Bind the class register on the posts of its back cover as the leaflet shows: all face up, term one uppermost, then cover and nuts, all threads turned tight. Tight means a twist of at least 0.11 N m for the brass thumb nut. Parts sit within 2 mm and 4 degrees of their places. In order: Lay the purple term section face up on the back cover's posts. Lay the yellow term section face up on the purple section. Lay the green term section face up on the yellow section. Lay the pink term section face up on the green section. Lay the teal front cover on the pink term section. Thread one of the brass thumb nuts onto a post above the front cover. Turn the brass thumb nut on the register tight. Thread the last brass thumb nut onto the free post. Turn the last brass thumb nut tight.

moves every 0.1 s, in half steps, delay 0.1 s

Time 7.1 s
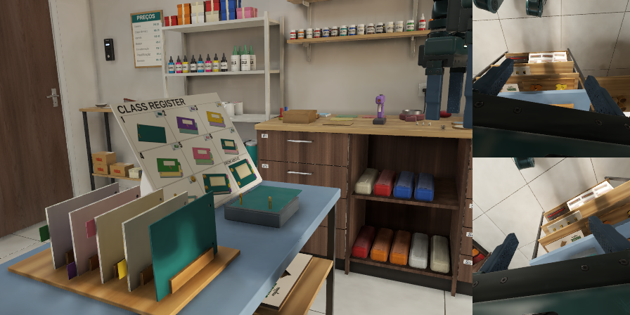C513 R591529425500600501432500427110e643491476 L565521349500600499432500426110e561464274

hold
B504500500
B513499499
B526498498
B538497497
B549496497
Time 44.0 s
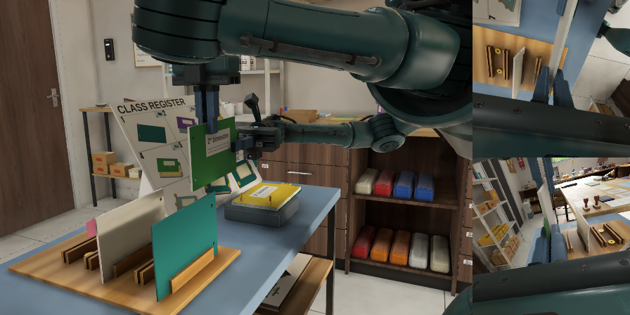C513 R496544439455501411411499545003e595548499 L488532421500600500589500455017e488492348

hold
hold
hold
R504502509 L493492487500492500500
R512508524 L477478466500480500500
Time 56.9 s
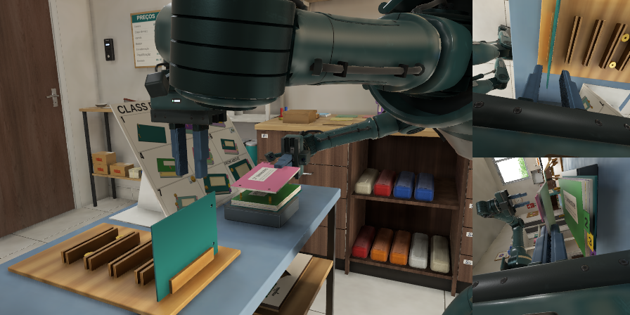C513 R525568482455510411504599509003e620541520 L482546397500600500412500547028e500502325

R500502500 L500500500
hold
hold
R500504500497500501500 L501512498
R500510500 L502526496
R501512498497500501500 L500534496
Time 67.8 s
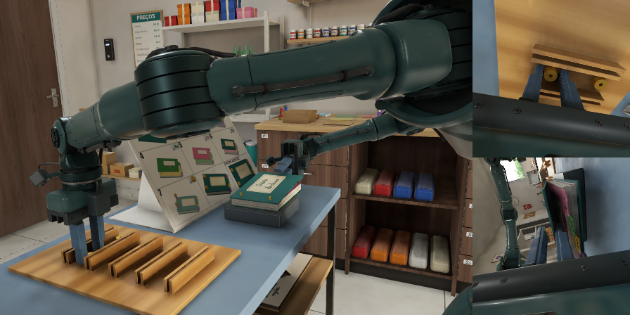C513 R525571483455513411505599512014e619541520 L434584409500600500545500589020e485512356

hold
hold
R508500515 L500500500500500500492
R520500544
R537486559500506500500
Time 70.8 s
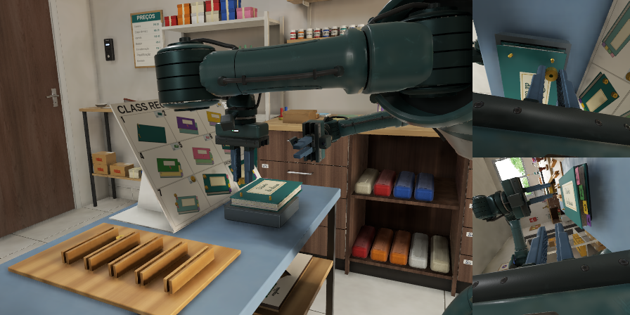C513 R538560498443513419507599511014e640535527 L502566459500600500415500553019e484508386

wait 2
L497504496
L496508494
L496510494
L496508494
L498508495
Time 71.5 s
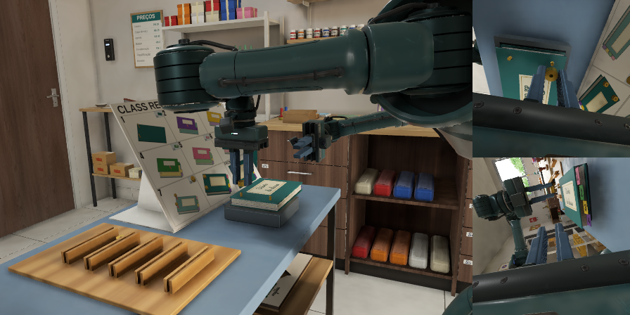C513 R538560498443513419507599511014e640535527 L502567458501600500415500553019e484509385

L497510496
L497510496
L497510496
L499510497
L498510499
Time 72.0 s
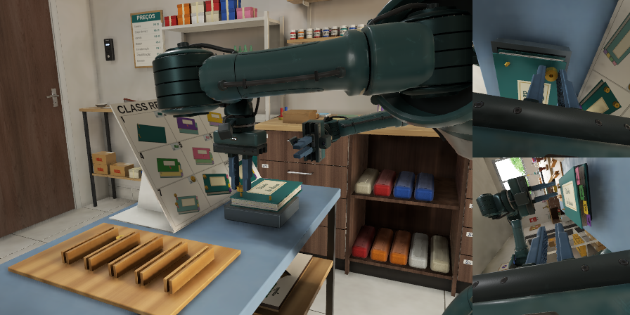C513 R538560498443513419507599511014e640535527 L501570457501600500415500553019e484510384

L500510500
L500510500
L500510500
L500508500
L500500500
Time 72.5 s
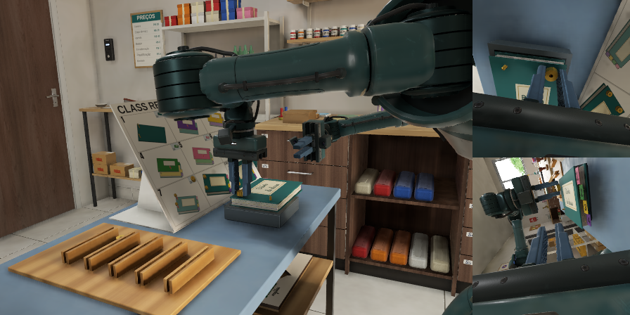C513 R538560498443513419507599511014e640535527 L501572457500600500415500553019e484511384

hold
hold
hold
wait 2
L500500500500550500504
L500500500500600500500
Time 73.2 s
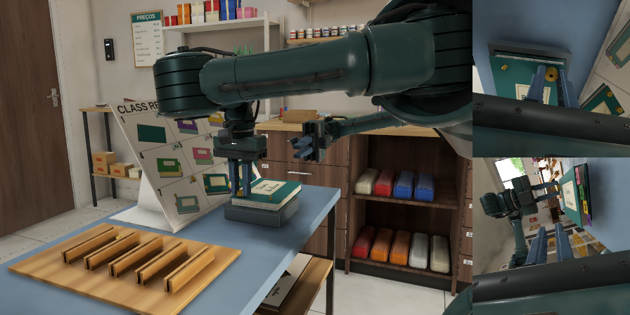C513 R538560498443513419507599511014e640535527 L501572457500600500418500558019e484511384

L501500498500614500500
L501500498500616500500
L500500500500618500500
L500500500500618500500e499488502
L500500500502616501500
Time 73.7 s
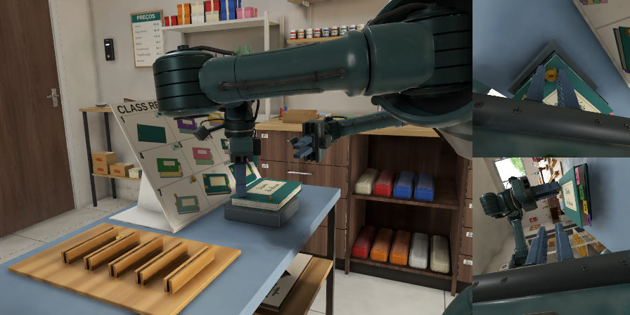C513 R538560498443513419507599511014e640535527 L501572457501600500514500599019e484509384

L501500498502616501500
L501500498500618500500
L501500498500618500500
L501500498500616500500
L501500498500616500500
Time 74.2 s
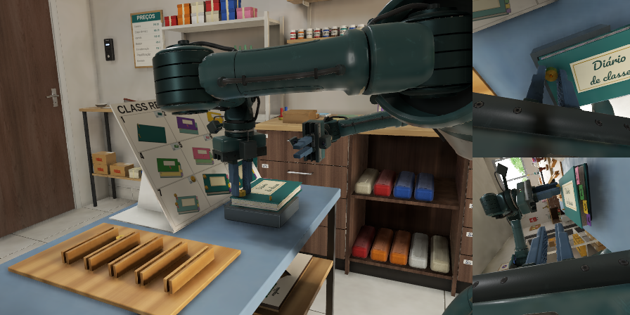C513 R538560498443513419507599511014e640535527 L501572457500600501595500531019e484509384

L501500498500618500500
L501500498500618500500e500488504
L501500498500616500500
L500500500499616502500
L500500500499618502500
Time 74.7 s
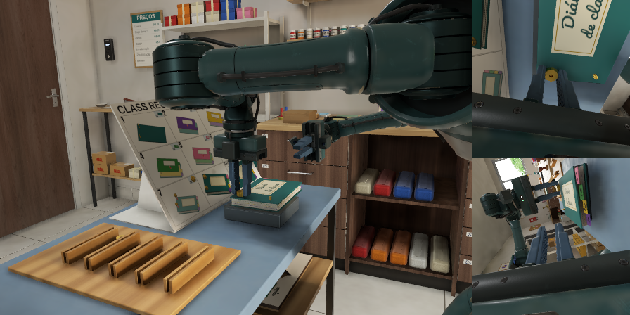C513 R538560498443513419507599511014e640535527 L501572457501600501570500428019e484507384

L500500500500618500500
L500500500500616500500
L500500500500616500500
L500500500500618500500
L500500500500618500500e500494500
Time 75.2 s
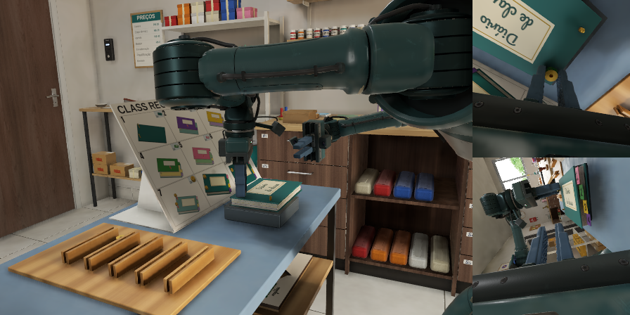C513 R538560498443513419507599511014e640535527 L501572457501600500466500406019e484507384

L500500500500616500500
L500500500500616500500
L500500500500618500500
L500500500500610500500
L500500500500568500500
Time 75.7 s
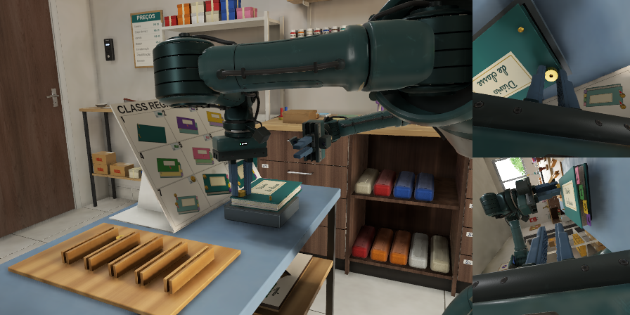C513 R538560498443513419507599511014e640534526 L501572457500600500401500488019e484506385

hold
hold
L500500500500500500500
hold
L500500500500492500510
L500500500500452500508e499494497
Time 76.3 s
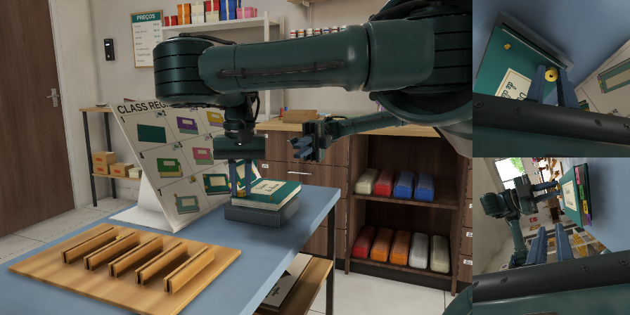C513 R538560498443513419507599511014e640534526 L501572457500600500400500507019e484506385

L500500500500408500500
L500500500500386500500
L500500500500382500500
L500500500500382500500
L500500500500384500500e499498497
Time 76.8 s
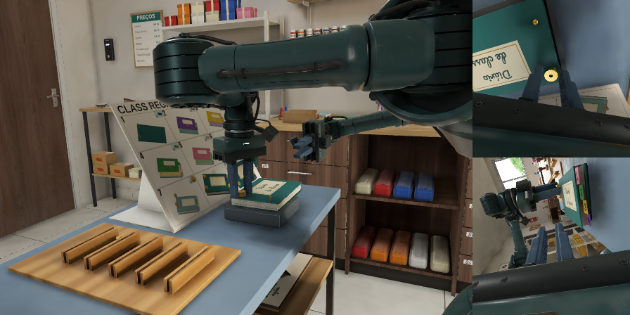C513 R538560498443513419507599511014e640534526 L501572457500600500434500425027e484507385

L500500500500384500500
L500500500500384500500
L500500500500382500500
L500500500500382500500
L500500500500384500500e500500500
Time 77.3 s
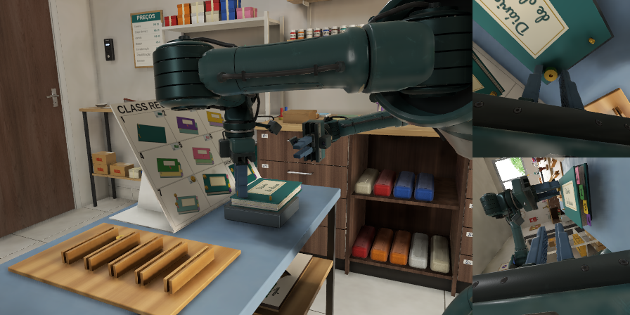C513 R538560498443513419507599511014e640535527 L501572457500600500538500407027e484508384

L500500500500384500500
L500500500500382500500
L500500500500382500500
L500500500500384500500e500500500
L500500500500384500500
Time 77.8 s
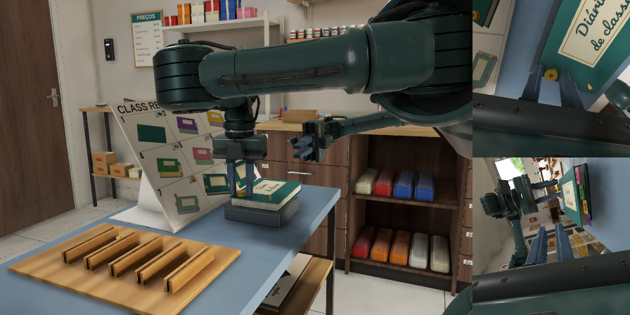C513 R538560498443513419507599511014e640535526 L501572457500600500600500493027e484508384

L500500500500382500500
L500500500500382500500
L500500500500384500500e500502500
L500500500500384500500
L500500500500384500500
